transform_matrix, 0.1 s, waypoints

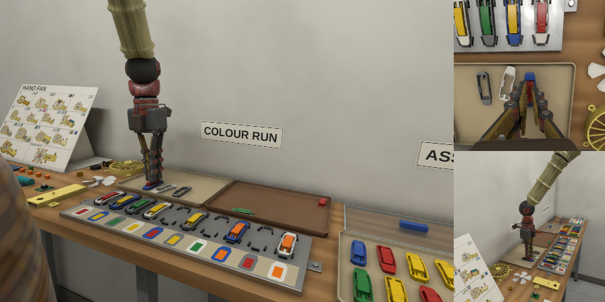R 624 191 40, 0 -7 -100, -3 100 -7, 8. Base. Camera 85 -257 267, 90 38 -22, 40 -92 4
matrix: -1.000 -0.027 0.001 0.624 -0.027 0.997 -0.074 0.191 0.001 -0.074 -0.997 0.040; gripper: 0.008
base: 0.000 0.000 0.000

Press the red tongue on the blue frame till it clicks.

gripper: 0.007
base: 0.000 0.000 -0.001
